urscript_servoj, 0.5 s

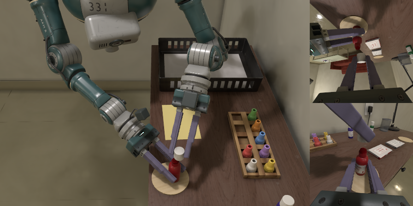R joints 34 -12 -53 49 -146 10 -14, 450 185 34, 61 72 -34, 76 -65 0, 29. L joints 15 28 -9 118 31 -75 6, 447 189 118, 72 -23 -65, 31 95 0, 24. Torso joints 538. Camera 865 133 658, -73 0 -68, 0 100 0
servoj([0.5901, -0.2066, -0.9308, 0.8500, -2.5518, 0.1663, -0.2403]) # right
rq_move(164) # right
servoj([0.2551, 0.4924, -0.1507, 2.0667, 0.5459, -1.3117, 0.0993]) # left
rq_move(180) # left
set_torso([0.538])

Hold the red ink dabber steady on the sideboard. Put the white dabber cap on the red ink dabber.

servoj([0.5876, -0.2060, -0.9295, 0.8515, -2.5534, 0.1679, -0.2402]) # right
rq_move(255) # right
servoj([0.2226, 0.4922, -0.1642, 2.0608, 0.5539, -1.2687, 0.0696]) # left
rq_move(255) # left
